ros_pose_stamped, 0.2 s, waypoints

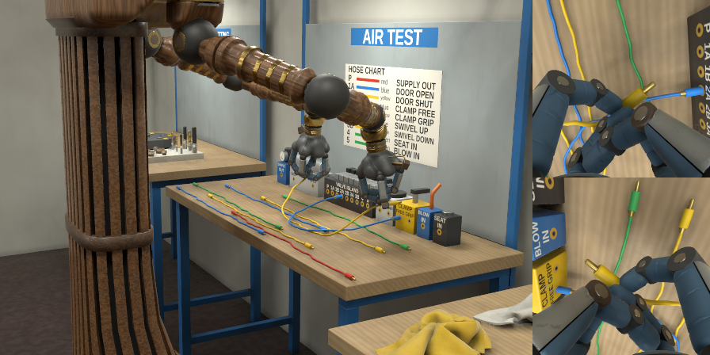R 630 -397 109, 19 -6 -98, -79 59 -19, 0, tips 0 35 115, 11 0 157, 0 -7 139, -11 0 157. L 625 68 111, 5 27 -96, 81 55 20, 0, tips 0 -34 115, 11 -1 158, 0 7 139, -12 -1 158. Base. Camera -643 -2087 628, 45 87 -20, 89 -46 0
right_pose: {position: {x: 0.6300, y: -0.3970, z: 0.1092}, orientation: {x: -0.448, y: 0.888, z: -0.069, w: 0.073}}
right_gripper: {position: 0.0000}
right_thumb: {thumb_x: 0.0000, thumb_y: 0.0350, thumb_z: 0.1151}
right_index: {index_x: 0.0110, index_y: 0.0005, index_z: 0.1568}
right_middle: {middle_x: 0.0000, middle_y: -0.0068, middle_z: 0.1392}
right_ring: {ring_x: -0.0115, ring_y: 0.0005, ring_z: 0.1569}
left_pose: {position: {x: 0.6246, y: 0.0678, z: 0.1115}, orientation: {x: -0.455, y: -0.880, z: -0.133, w: 0.040}}
left_gripper: {position: 0.0000}
left_thumb: {thumb_x: 0.0000, thumb_y: -0.0345, thumb_z: 0.1148}
left_index: {index_x: 0.0110, index_y: -0.0010, index_z: 0.1581}
left_middle: {middle_x: -0.0001, middle_y: 0.0072, middle_z: 0.1393}
left_ring: {ring_x: -0.0119, ring_y: -0.0010, ring_z: 0.1582}
base: {forward: 0.0000, left: 0.0000, turn_left: 0.000}

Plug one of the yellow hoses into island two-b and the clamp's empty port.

right_pose: {position: {x: 0.6475, y: -0.3732, z: 0.1032}, orientation: {x: -0.511, y: 0.853, z: -0.062, w: 0.086}}
right_thumb: {thumb_x: 0.0000, thumb_y: 0.0339, thumb_z: 0.1216}
right_index: {index_x: 0.0033, index_y: 0.0000, index_z: 0.1508}
right_middle: {middle_x: 0.0000, middle_y: -0.0121, middle_z: 0.1317}
right_ring: {ring_x: -0.0038, ring_y: 0.0009, ring_z: 0.1509}
left_pose: {position: {x: 0.6424, y: 0.0414, z: 0.1057}, orientation: {x: -0.517, y: -0.843, z: -0.141, w: 0.040}}
left_thumb: {thumb_x: 0.0000, thumb_y: -0.0341, thumb_z: 0.1192}
left_index: {index_x: 0.0036, index_y: -0.0007, index_z: 0.1531}
left_middle: {middle_x: -0.0001, middle_y: 0.0128, middle_z: 0.1308}
left_ring: {ring_x: -0.0039, ring_y: -0.0011, ring_z: 0.1521}
base: {forward: -0.0002, left: 0.0000, turn_left: 0.000}
